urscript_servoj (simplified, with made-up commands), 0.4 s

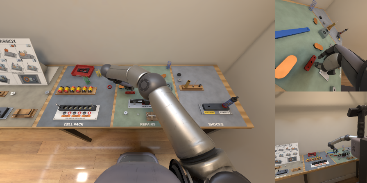R joints 97 -20 44 45 110 94 -34, 526 53 50, 0 -1 -100, 0 -100 1, 6, tips 13 26 104, 13 53 105, 6 36 62, -8 34 55. Torso joints 780. Base. Head 0 56. Camera 123 0 618, 56 0 -83, 0 -100 0
servoj([1.6889, -0.3408, 0.7658, 0.7903, 1.9191, 1.6367, -0.5921])
rq_move(236)
set_thumb([0.013, 0.026, 0.104])
set_index([0.013, 0.053, 0.105])
set_middle([0.006, 0.036, 0.062])
set_ring([-0.008, 0.034, 0.055])
set_torso([0.780])
set_base([0.000, 0.000, 0.0000])
set_head([0.0011, 0.9761])

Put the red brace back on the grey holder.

servoj([1.6823, -0.3426, 0.7637, 0.7863, 1.9169, 1.6322, -0.5902])
rq_move(217)
set_thumb([0.013, 0.019, 0.106])
set_index([0.013, 0.062, 0.107])
set_middle([0.005, 0.036, 0.070])
set_base([0.000, 0.000, -0.0001])
set_head([-0.0004, 0.9737])
